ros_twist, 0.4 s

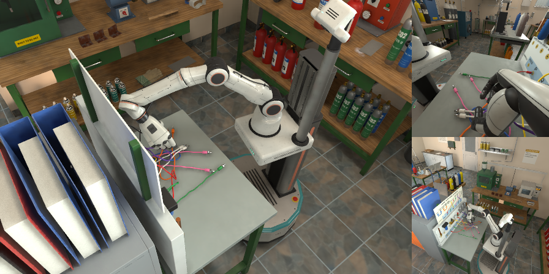R 558 -70 128, -44 -15 -89, -16 98 -9, 11, tips 24 44 155, 25 90 156, 9 62 105, -14 57 94, -30 55 85. Base. Camera 831 953 1409, -26 -58 -77, -92 39 1

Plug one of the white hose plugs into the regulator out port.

twist: {linear: {x: -0.012, y: -0.022, z: -0.145}, angular: {x: 0.14, y: 0.27, z: 0.23}}
gripper: {position: 0.011}
thumb: {thumb_x: 0.000, thumb_y: 0.000, thumb_z: 0.000}
index: {index_x: 0.000, index_y: 0.000, index_z: 0.000}
middle: {middle_x: 0.000, middle_y: 0.000, middle_z: 0.000}
ring: {ring_x: 0.000, ring_y: 0.000, ring_z: 0.000}
little: {little_x: 0.000, little_y: 0.000, little_z: 0.000}
cmd_vel: {linear: {x: 0.000, y: 0.000}, angular: {z: 0.000}}
